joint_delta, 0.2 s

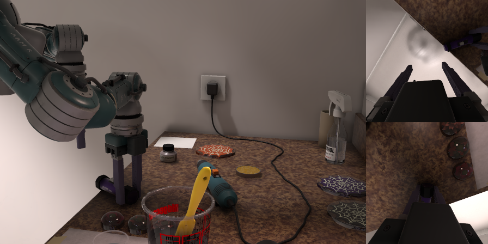R joints 32 41 -53 105 49 -93 124, 297 -186 17, 0 0 -100, -97 -26 0, 33. L joints 66 8 -85 107 68 -98 96, 241 -14 106, 0 0 -100, 0 -100 0, 80. Torso joints 697. Camera 0 -880 359, 51 82 -24, 85 -53 0

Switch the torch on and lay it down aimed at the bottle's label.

R500500500500500500500467
